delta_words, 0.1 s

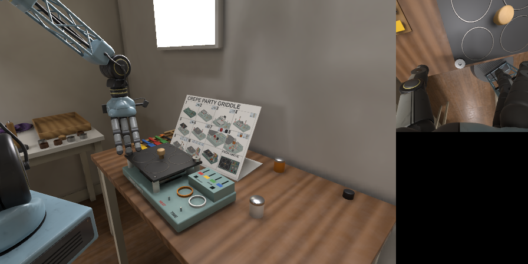R -288 329 824, 1 100 -2, 37 -2 -93, 152, tips 0 -91 177, 30 123 158, 0 90 178, -30 123 158. Base. Camera 484, -1 34 94, 100 3 0

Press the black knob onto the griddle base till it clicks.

R right 1 up 17 close 1t500503499i500501499m500494500r500501499 B500500500
